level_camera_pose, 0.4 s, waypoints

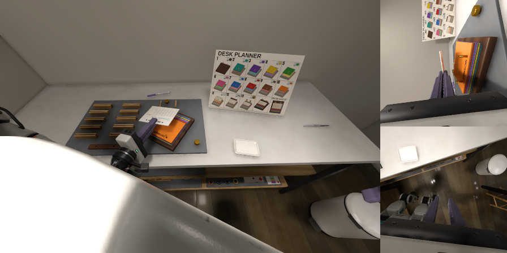R 406 312 50, 0 100 0, 91 0 -41, 30. L -154 426 364, 34 11 93, 12 98 -15, 2. Base. Head 24 52. Camera 1343, 0 78 62, 100 0 0
R602578262500600500591500459030 L462607341534511593512598485002 B500500500 E500500

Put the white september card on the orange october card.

L465614334548511587495599490000
